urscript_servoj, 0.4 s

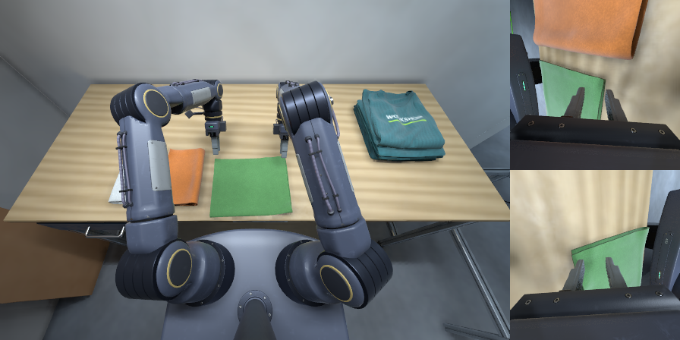R joints -28 70 -41 64 21 92 -92, 481 -113 861, -57 1 -82, -82 2 57, 35. L joints -1 64 6 60 -18 94 -72, 498 155 857, -57 -1 -82, 82 2 -57, 34. Torso joints 500. Base. Head 0 60. Camera 41 1 1496, 49 0 -87, 0 -100 0
servoj([-0.4904, 1.2152, -0.7214, 1.1228, 0.3649, 1.6091, -1.5992]) # right
rq_move(174) # right
servoj([-0.0161, 1.1149, 0.1128, 1.0439, -0.3214, 1.6446, -1.2529]) # left
rq_move(176) # left
set_torso([0.500])
set_base([0.000, 0.000, 0.0000])
set_head([-0.0004, 1.0509])

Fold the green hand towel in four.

servoj([-0.6228, 1.0565, -0.7949, 1.3849, 0.3892, 1.4133, -1.4612]) # right
rq_move(155) # right
servoj([-0.0744, 1.0207, 0.0919, 1.1235, -0.2840, 1.5274, -1.0378]) # left
rq_move(156) # left
set_base([0.000, 0.000, 0.0001])
